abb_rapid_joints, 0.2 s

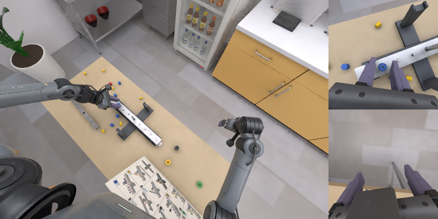R joints 9 -2 1 98 -21 -95 20, 520 -215 964, 21 0 -98, 0 -100 0, 94. L joints 38 86 -81 105 -23 3 -124, 383 418 943, 35 -36 -87, -71 -70 0, 35. Torso joints 579. Base. Head 26 69. Camera 210 25 1686, 33 16 -93, 44 -90 0
T_ROB_R: MoveAbsJ [9.4,-2.1,1.2,97.6,-20.8,-95.3,19.5], vmax, fine, tool0;
T_ROB_R: g_MoveTo 94.0;
T_ROB_L: MoveAbsJ [38.2,85.7,-81.2,105.3,-23.5,2.8,-123.8], vmax, fine, tool0;
T_ROB_L: g_MoveTo 34.6;
Set_torso [579.3];
Set_base [0.0,0.0,0.0];
Set_head [26.2,68.8];

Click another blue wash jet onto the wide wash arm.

T_ROB_R: MoveAbsJ [9.4,-2.1,1.2,97.6,-20.8,-95.3,19.6], vmax, fine, tool0;
T_ROB_L: MoveAbsJ [37.9,88.6,-80.8,106.4,-23.1,2.5,-120.5], vmax, fine, tool0;
T_ROB_L: g_MoveTo 36.1;
Set_base [0.1,0.0,0.0];
